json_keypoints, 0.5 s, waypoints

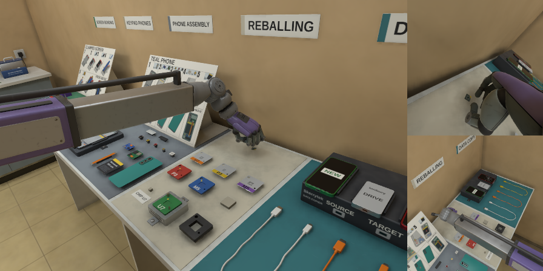R 903 12 21, 9 9 -99, 52 -86 -3, 1, tips 17 32 103, 18 62 104, 6 36 86, -8 32 78, -18 32 70. Base. Camera 377 -580 491, 45 76 -47, 84 -54 -8
{"arm": {"points": [892.4, 1.9, 140.2, 897.2, 21.3, 21.4, 908.3, 3.0, 20.7], "thumb": [17.5, 32.4, 103.4], "index": [18.4, 61.7, 103.8], "middle": [6.2, 36.0, 86.3], "ring": [-8.4, 31.5, 77.7], "little": [-17.9, 32.1, 69.8]}, "base": [0.0, 0.0, 0.000]}

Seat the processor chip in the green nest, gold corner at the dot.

{"arm": {"points": [898.2, -1.4, 135.0, 903.6, 18.5, 16.3, 915.3, -0.5, 15.7], "thumb": [17.5, 32.5, 104.2], "index": [18.3, 62.9, 104.1], "middle": [6.1, 36.5, 87.3], "ring": [-8.5, 32.0, 77.9], "little": [-17.7, 32.5, 70.5]}}
